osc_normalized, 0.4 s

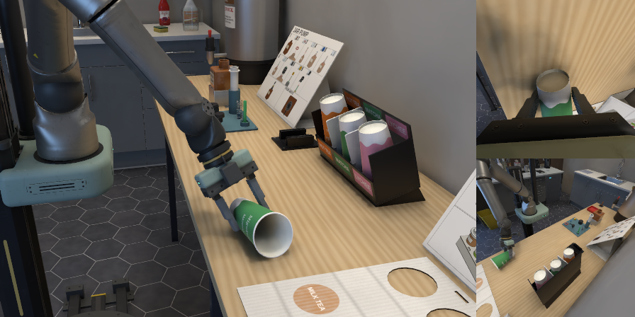R 400 -383 36, 40 -34 -85, 91 23 34, 60. Camera 180 -1163 502, 23 89 -39, 97 -25 0

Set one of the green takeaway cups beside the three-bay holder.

[0.125, 0.084, 0.242, 0.062, -0.197, -0.050, -0.04]
